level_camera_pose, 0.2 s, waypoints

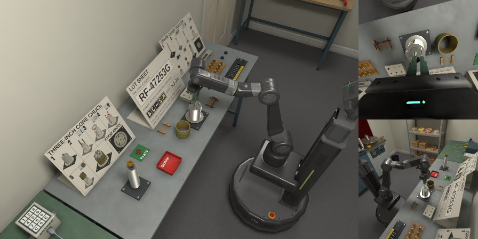R 93 1105 1088, 0 100 1, -58 1 -82, 9. Base. Camera 1293, 0 76 65, 100 0 0
R523776522500600501442501418009 B500500500

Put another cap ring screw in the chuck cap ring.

R524783518500600500465500406000
